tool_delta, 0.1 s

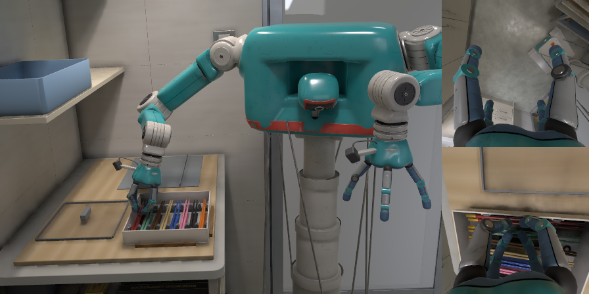R -249 542 1208, -27 95 -17, 66 31 69, 19, tips 0 -17 123, 18 0 124, 0 16 123, -16 0 123. L 305 377 837, 0 100 0, -94 0 35, 126, tips 0 73 123, 73 0 123, 0 -73 123, -73 0 123. Base. Camera 1387, -1 29 96, 100 4 0

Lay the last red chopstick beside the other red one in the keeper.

R503495488495499501519t500491500i509500500m500510500r490500500 L500500500 B500500500
